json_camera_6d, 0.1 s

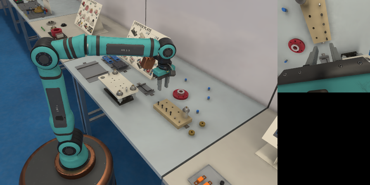R 129 -31 1214, 0 80 60, -82 34 -45, 36. Base. Camera 1700, -1 -80 -59
{"arm": {"position": [0.129, -0.031, 1.214], "rotation": [0.568, 0.494, -0.658, -0.823, 0.341, -0.455], "gripper": 0.036}, "base": [0.000, 0.000, 0.000]}

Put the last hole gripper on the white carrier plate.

{"arm": {"position": [0.188, 0.004, 1.176], "rotation": [0.568, 0.488, -0.663, -0.823, 0.340, -0.455], "gripper": 0.036}, "base": [0.000, 0.000, 0.000]}
